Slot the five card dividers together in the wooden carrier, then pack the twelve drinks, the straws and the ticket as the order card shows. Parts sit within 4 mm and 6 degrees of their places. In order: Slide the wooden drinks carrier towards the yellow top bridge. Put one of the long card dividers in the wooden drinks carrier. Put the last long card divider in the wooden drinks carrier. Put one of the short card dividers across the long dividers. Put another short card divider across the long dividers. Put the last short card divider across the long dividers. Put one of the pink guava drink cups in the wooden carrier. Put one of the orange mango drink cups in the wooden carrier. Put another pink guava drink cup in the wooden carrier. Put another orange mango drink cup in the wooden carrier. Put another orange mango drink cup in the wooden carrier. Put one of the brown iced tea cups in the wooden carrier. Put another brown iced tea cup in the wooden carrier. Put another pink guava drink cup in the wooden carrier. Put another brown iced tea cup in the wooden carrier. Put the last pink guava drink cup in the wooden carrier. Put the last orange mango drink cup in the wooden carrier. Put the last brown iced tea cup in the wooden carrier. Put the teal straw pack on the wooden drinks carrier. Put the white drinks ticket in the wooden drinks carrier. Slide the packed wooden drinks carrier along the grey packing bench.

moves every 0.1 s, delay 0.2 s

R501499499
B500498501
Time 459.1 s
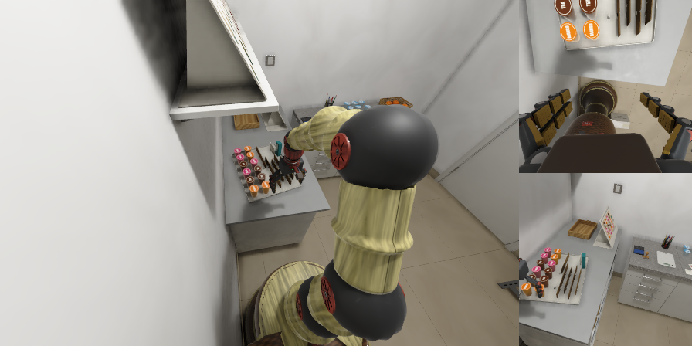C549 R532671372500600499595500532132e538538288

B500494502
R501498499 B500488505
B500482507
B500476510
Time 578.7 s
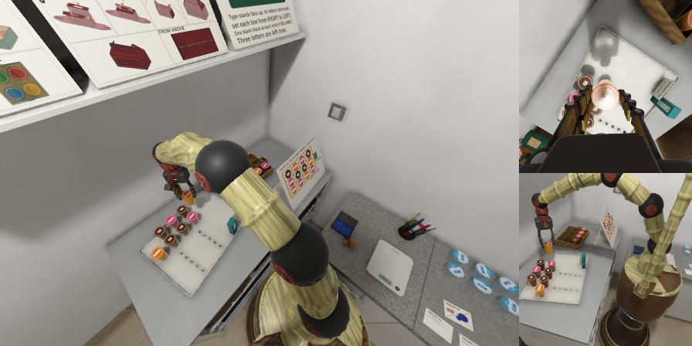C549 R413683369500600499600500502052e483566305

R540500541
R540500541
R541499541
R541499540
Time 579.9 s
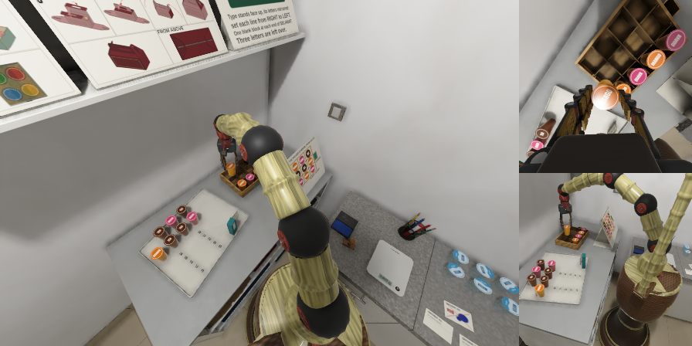C549 R460686421501600499600499502052e502575332

R540500540
R540501541
R540502541
R540505540
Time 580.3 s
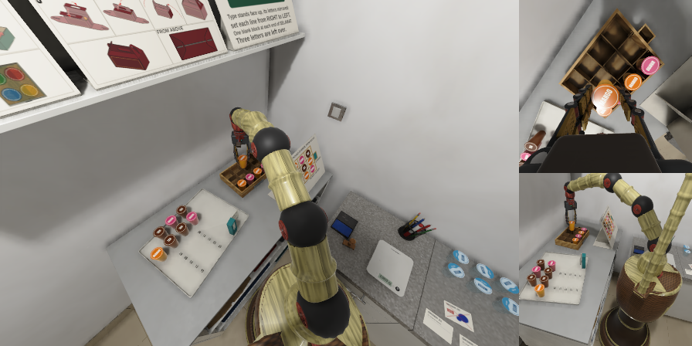C549 R476686438501600499600499502052e509583342

R538509537
R534512532
R524514522501500499500
R513513511
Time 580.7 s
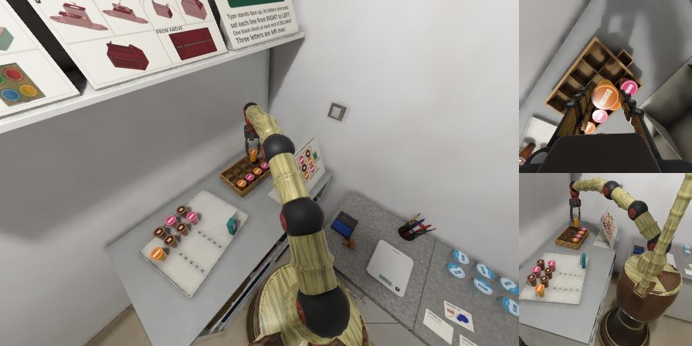C549 R493691456501600498600499502052e517602355

R504507503
hold
hold
R500506497
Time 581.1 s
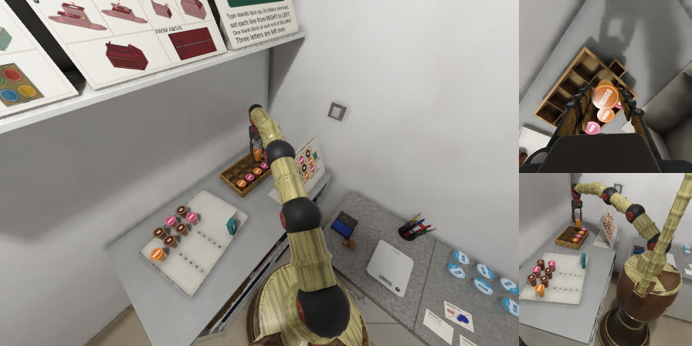C549 R496695459502600499600498502052e518607357

R500515497
R500524497500500501500
R501527498
R501531498
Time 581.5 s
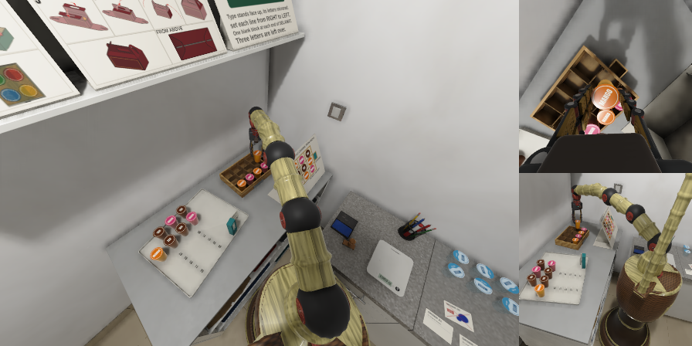C549 R496699459502600499600498502052e518609358

R501532498
R501526498
R501516498500499500513
R501505498
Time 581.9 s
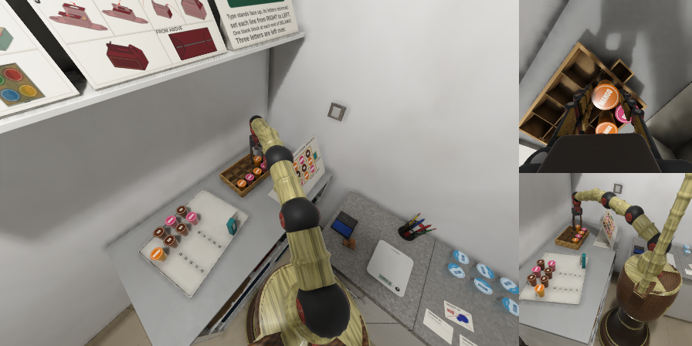C549 R496714459501600499600499502052e518616359

R500502497
hold
hold
hold
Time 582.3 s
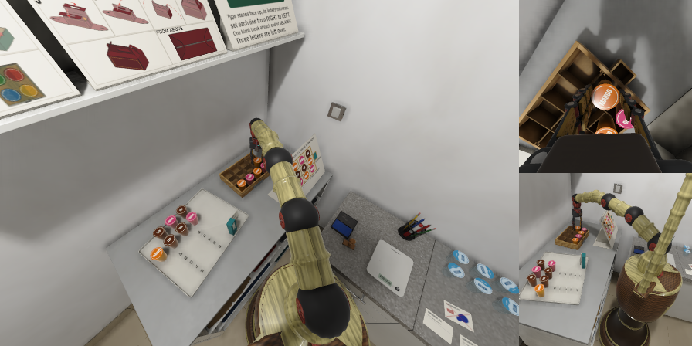C549 R496715460501600499600499503053e517618360

hold
hold
hold
hold
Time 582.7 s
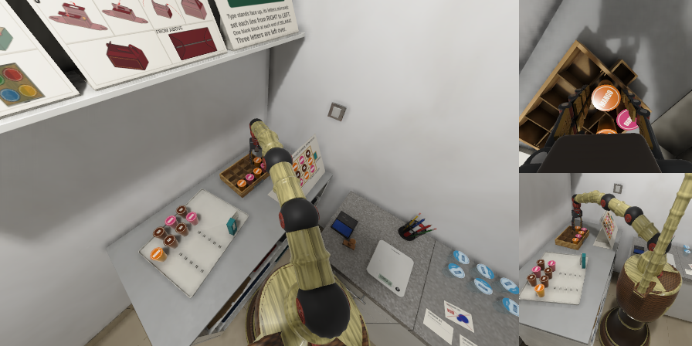C549 R496716459501600499600499503065e517618360

R501498498
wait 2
R501490497
R500480497
R496465494
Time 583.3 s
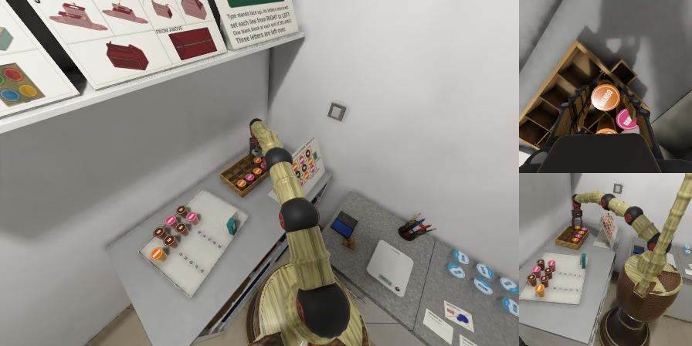C549 R496716459501600499600499503065e517617359

R491457489
R482454481
R474459474
R467470467
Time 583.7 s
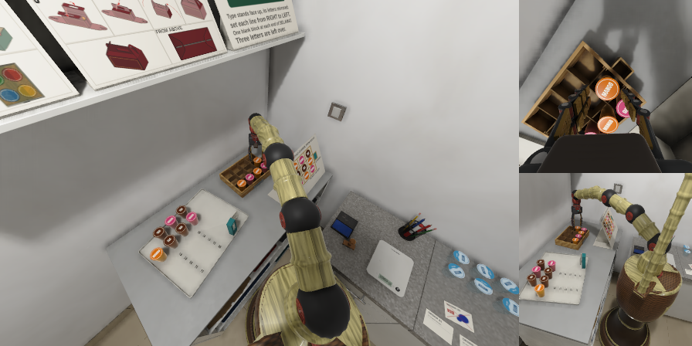C549 R494704457501600499600499503065e517609357

R462481464
R460492461
R459498461
R460502460
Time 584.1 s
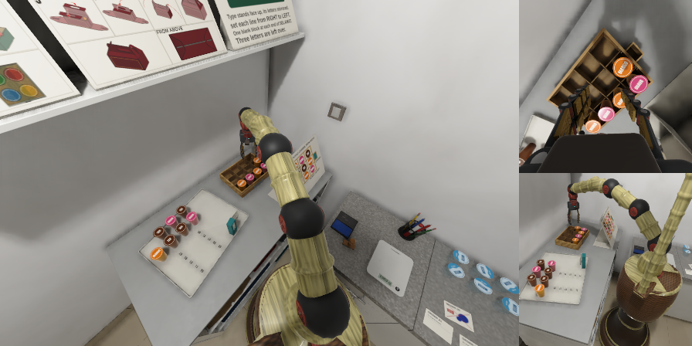C549 R481692446501600500600499503065e511592348

R460504461500500501500
R460505461
R460506461
R460506461
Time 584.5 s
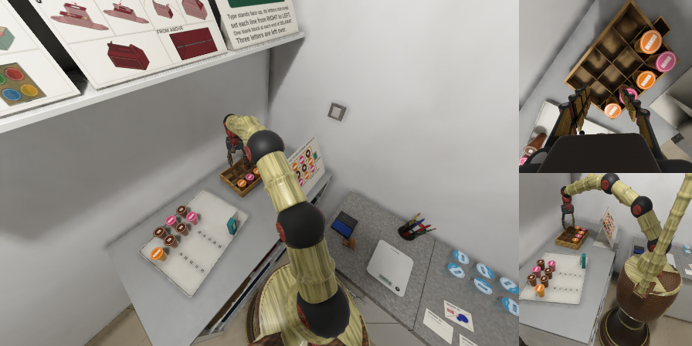C549 R465693430501600500600499503065e504584339

R461506461
R460505462
R460505461
R460506461
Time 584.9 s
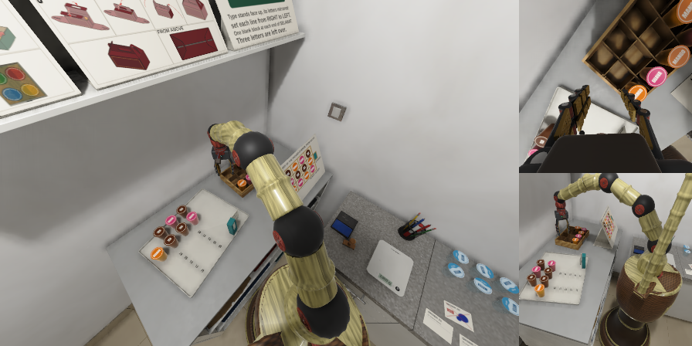C549 R446696412501600500600499503065e494579330

R461505462
R461506462
R460506462
R460506461
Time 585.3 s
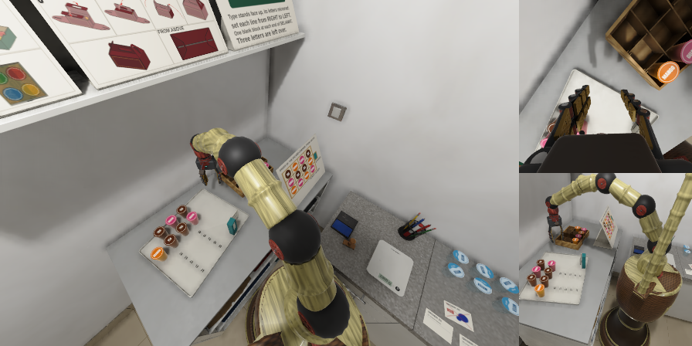C549 R431699399501600500600499503065e488579324

R460506461
R461506461
R461507462
R462507464
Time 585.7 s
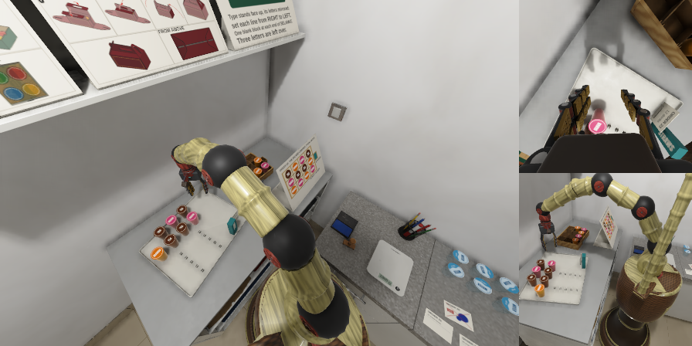C549 R412703381501600500600499503065e477581316

R466508467
R476509475
R485508484500500502500
R494504493
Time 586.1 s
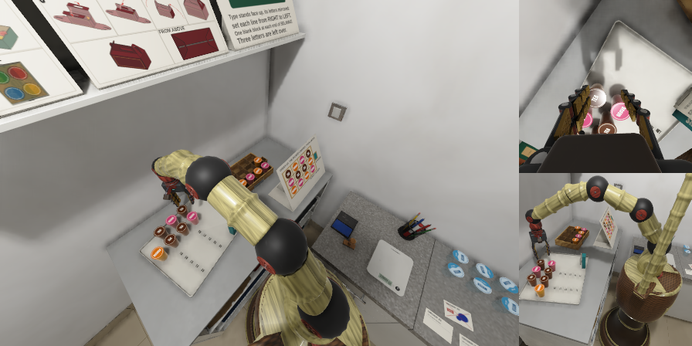C549 R397707367502600500600498503065e469585310

hold
hold
R501502499
R499507498
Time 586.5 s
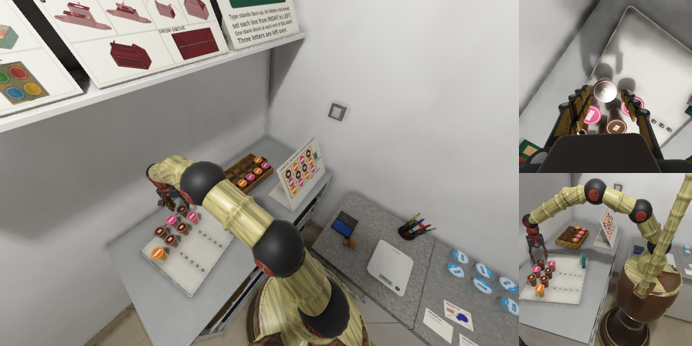C549 R394709365500600500600500503065e468585310

R499511498
R500512499
R501511499
R502509499
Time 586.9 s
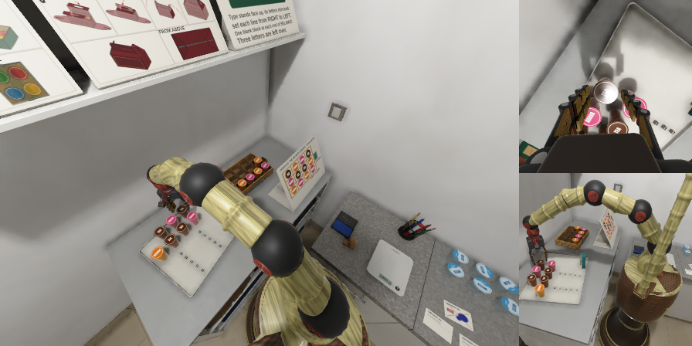C549 R394712364500600500600500503065e467587310

R501504499
hold
hold
R502498499500501500478
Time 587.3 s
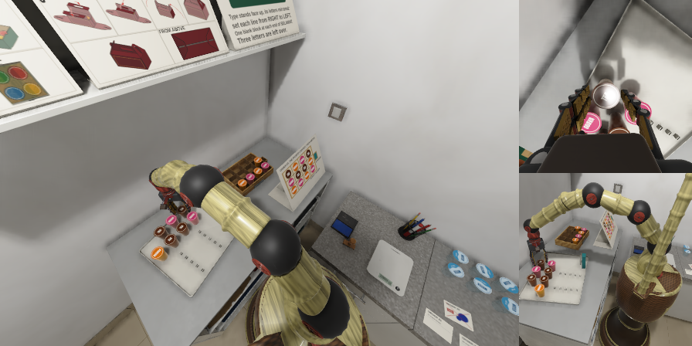C549 R394717364500600500600500503065e466590311

hold
R502498500500500500500
hold
hold
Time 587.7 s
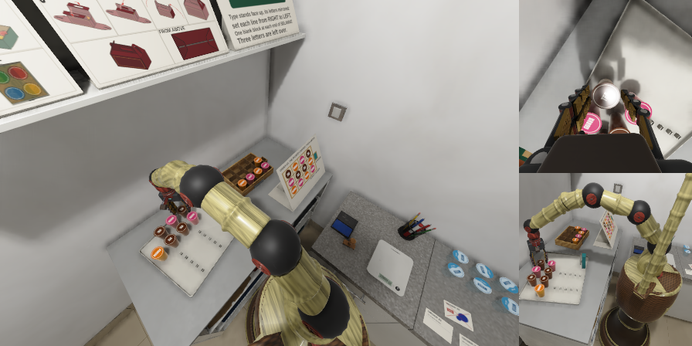C549 R394717364500600500600500502062e466590311

R501498499
hold
hold
hold
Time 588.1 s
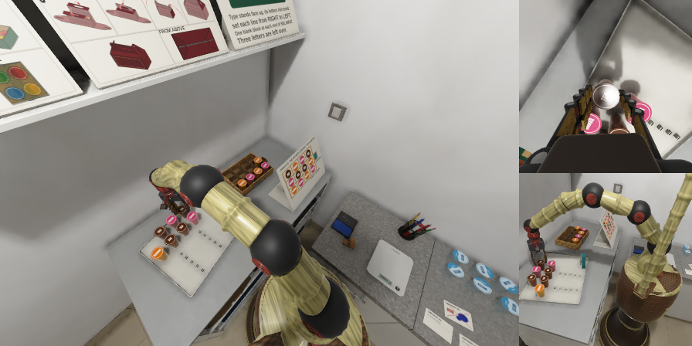C549 R394717364500600500600500503052e466590311

hold
R501490499
R501480499
R503464501
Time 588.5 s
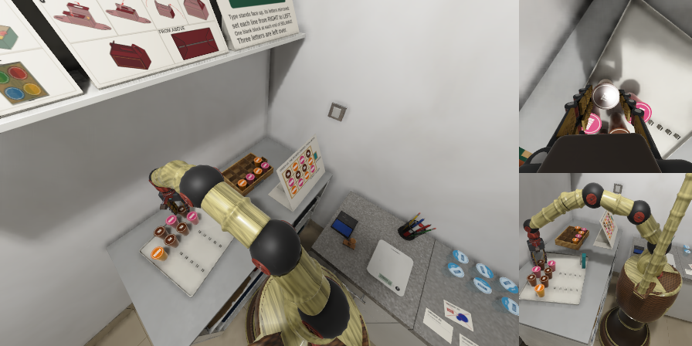C549 R394716364500600500600500503052e466590311

R508454504
R515449511
R523452518
R531461525
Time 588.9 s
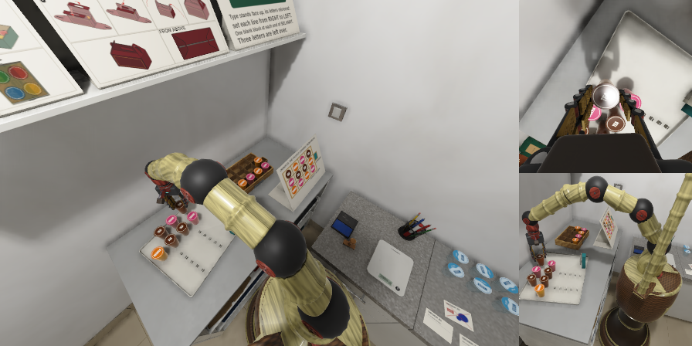C549 R395702366500600500600500503052e470583309

R536469531
R540480535
R542487536
R543493536
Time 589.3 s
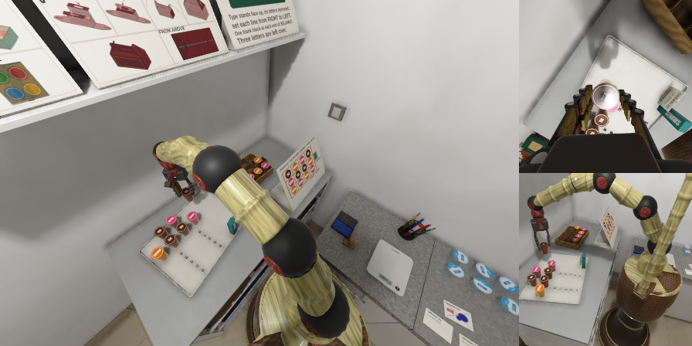C549 R407688377499600500600501503052e478574311

R543496537
R544499537
R544500537
R543500536
